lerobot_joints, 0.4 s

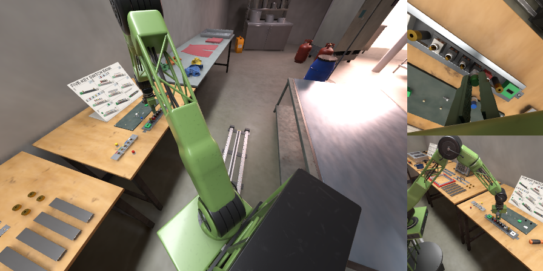R joints 10 40 104 0 37 90, 834 -133 55, 0 1 -100, -98 18 0, 14. Torso joints 556. Base. Camera -2 141 676, 50 -46 -74, -68 -74 0
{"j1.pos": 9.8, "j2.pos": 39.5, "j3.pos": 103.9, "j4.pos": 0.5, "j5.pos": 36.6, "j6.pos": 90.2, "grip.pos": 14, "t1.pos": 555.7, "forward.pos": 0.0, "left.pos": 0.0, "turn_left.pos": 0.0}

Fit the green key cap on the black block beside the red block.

{"j1.pos": 9.8, "j2.pos": 39.9, "j3.pos": 104.1, "j4.pos": 0.5, "j5.pos": 36.0, "j6.pos": 90.1, "grip.pos": 9, "t1.pos": 555.7, "forward.pos": 0.0, "left.pos": 0.0, "turn_left.pos": 0.0}
